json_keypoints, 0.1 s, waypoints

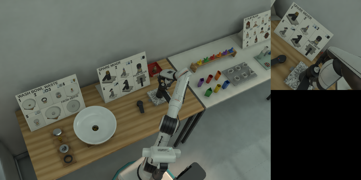R 475 -447 158, -1 1 -100, 100 -8 -1, 29, tips 20 31 176, 21 101 177, 9 61 92, -14 58 83, -30 58 75. Base. Camera -216 595 1752, 40 -43 -81, -62 -78 11
{"arm": {"points": [475.8, -448.1, 278.3, 450.3, -445.1, 158.6, 499.3, -448.9, 158.1], "thumb": [20.2, 30.7, 176.5], "index": [20.8, 101.4, 177.5], "middle": [9.2, 60.8, 92.5], "ring": [-13.7, 58.4, 82.8], "little": [-30.2, 57.8, 74.6]}, "base": [0.0, 0.0, 0.000]}

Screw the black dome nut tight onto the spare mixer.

{"arm": {"points": [475.8, -446.7, 279.4, 459.4, -439.2, 159.5, 491.0, -454.3, 159.3], "thumb": [24.4, 67.6, 166.3], "index": [25.7, 67.7, 167.6], "middle": [9.2, 61.9, 90.4], "ring": [-14.7, 59.2, 79.8], "little": [-30.2, 58.8, 72.3]}, "base": [0.1, -0.3, -0.001]}
